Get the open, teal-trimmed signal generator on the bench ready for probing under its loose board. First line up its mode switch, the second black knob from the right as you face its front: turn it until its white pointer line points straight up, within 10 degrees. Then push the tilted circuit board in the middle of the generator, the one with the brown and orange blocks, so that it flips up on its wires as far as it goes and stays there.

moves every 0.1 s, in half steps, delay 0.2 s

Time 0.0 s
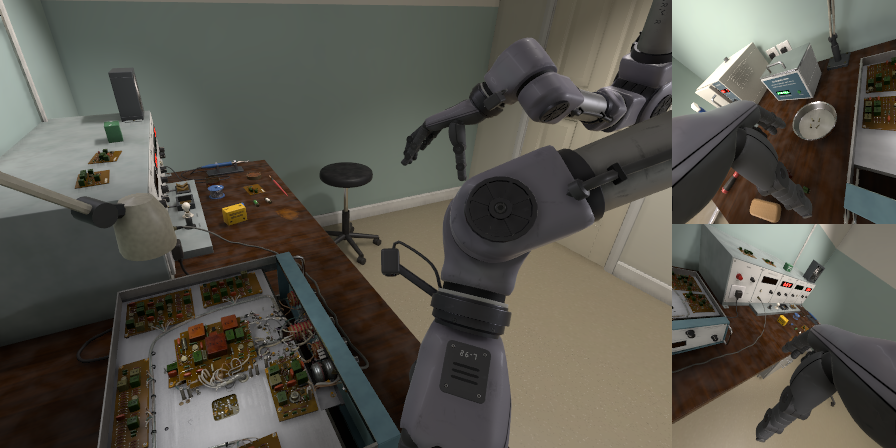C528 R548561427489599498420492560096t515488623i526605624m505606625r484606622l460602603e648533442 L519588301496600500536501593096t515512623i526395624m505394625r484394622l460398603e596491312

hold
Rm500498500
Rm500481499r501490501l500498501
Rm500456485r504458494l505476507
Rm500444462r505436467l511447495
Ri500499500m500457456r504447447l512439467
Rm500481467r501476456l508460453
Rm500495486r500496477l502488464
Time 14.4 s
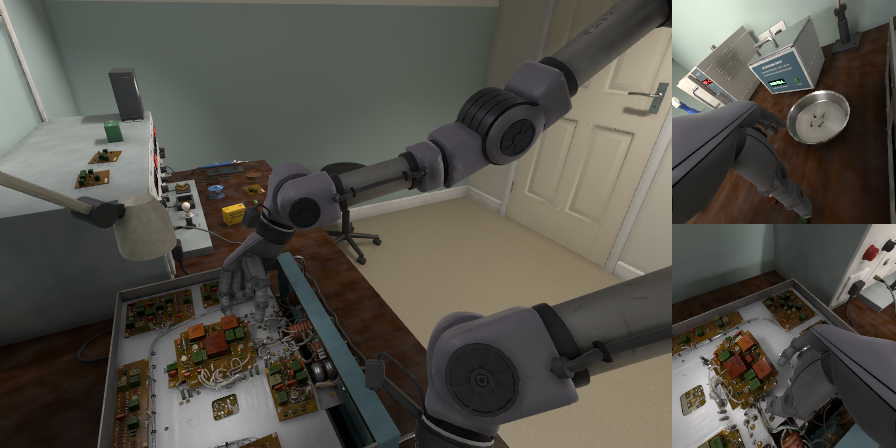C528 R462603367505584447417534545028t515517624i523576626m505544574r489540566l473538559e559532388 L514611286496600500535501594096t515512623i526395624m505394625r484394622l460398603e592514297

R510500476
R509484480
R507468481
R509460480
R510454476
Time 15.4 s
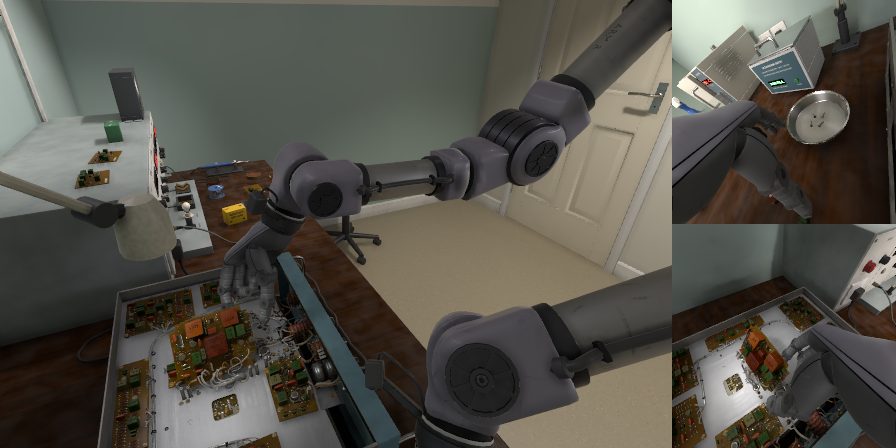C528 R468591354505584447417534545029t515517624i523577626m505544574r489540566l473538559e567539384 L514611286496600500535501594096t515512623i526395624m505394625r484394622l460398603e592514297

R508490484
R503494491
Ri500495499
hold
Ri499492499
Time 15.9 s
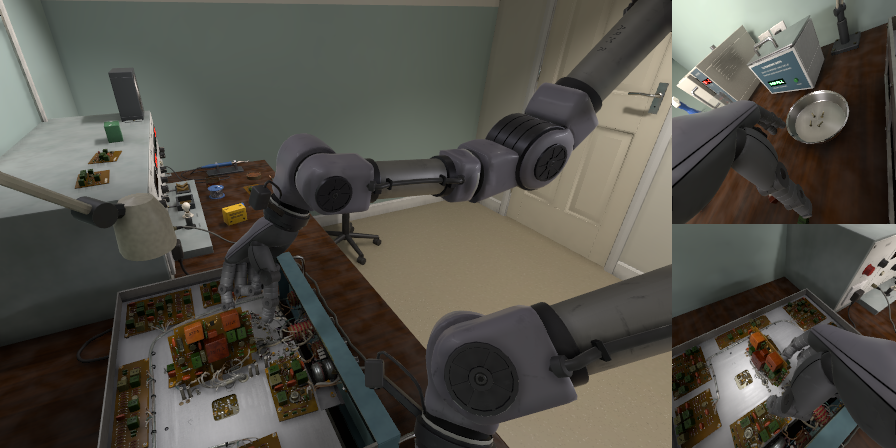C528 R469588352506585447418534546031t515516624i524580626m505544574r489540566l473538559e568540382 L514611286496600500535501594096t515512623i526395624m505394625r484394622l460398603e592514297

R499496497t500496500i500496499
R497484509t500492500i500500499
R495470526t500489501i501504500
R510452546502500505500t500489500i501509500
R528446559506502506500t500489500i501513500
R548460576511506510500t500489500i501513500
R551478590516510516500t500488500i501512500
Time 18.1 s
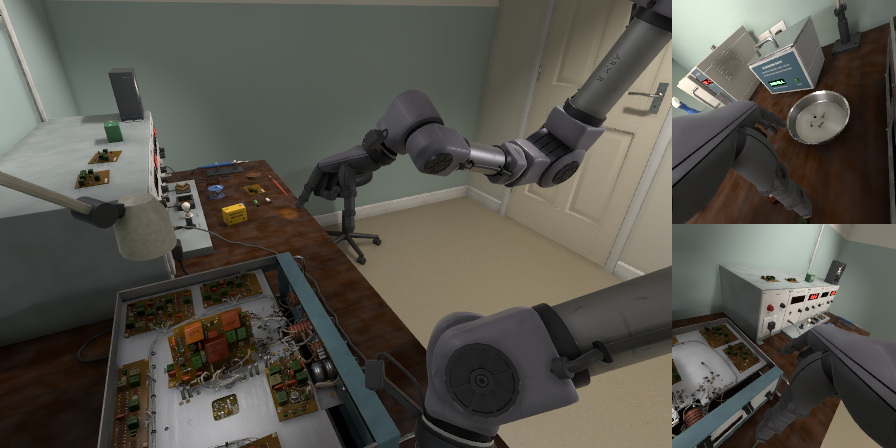C528 R494574402471593476423493563070t515488623i525601626m505544574r489540566l473538559e602556424 L514611286496600500535501594096t515512623i526395624m505394625r484394622l460398603e592514297

hold
hold
hold
hold
hold
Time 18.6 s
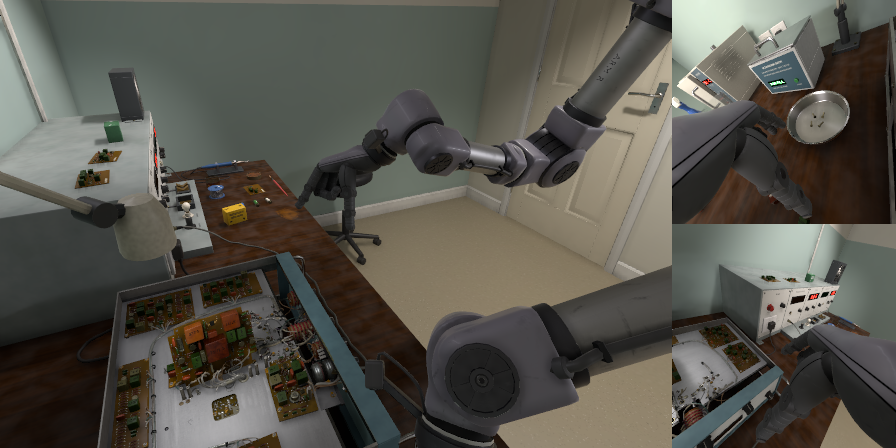C528 R494574402471593476423493563070t515488623i525601626m505544574r489540566l473538559e601556424 L514611286496600500535501594096t515512623i526395624m505394625r484394622l460398603e592514297

done
